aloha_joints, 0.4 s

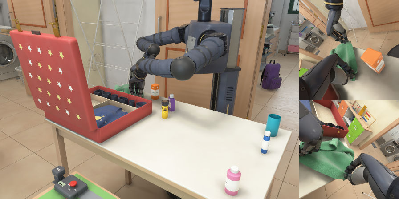R joints 71 36 -88 135 36 -102 99, 417 -91 55, 0 0 -100, 99 -11 0, 0, tips 16 37 125, 21 51 126, 6 53 126, -13 47 122, -28 49 109. L joints 81 48 -98 119 82 -44 -7, 423 69 32, 0 0 -100, -22 97 0, 0, tips 15 -38 125, 21 -52 126, 7 -52 126, -13 -47 121, -28 -49 110. Torso joints 584. Base. Camera 579 1333 533, -15 -91 -38, -99 17 0
[1.408, 0.840, -1.702, 2.072, 1.433, -0.763, -0.127, 0.00, 0.015, -0.038, 0.125, 0.021, -0.052, 0.126, 0.007, -0.052, 0.126, -0.013, -0.047, 0.121, -0.028, -0.049, 0.110, 1.243, 0.632, -1.542, 2.351, 0.625, -1.775, 1.727, 0.00, 0.016, 0.037, 0.125, 0.021, 0.051, 0.126, 0.006, 0.053, 0.126, -0.013, 0.047, 0.122, -0.028, 0.049, 0.109, 0.584, 0.000, 0.000, 0.000]

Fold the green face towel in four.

[1.507, 0.847, -1.623, 2.076, 1.527, -0.846, -0.067, 0.00, 0.020, -0.078, 0.102, 0.019, -0.028, 0.114, 0.005, -0.040, 0.119, -0.013, -0.047, 0.121, -0.028, -0.049, 0.110, 1.341, 0.667, -1.451, 2.343, 0.748, -1.739, 1.612, 0.00, 0.020, 0.076, 0.103, 0.019, 0.029, 0.115, 0.005, 0.041, 0.120, -0.013, 0.048, 0.122, -0.028, 0.049, 0.109, 0.583, 0.000, 0.000, 0.000]
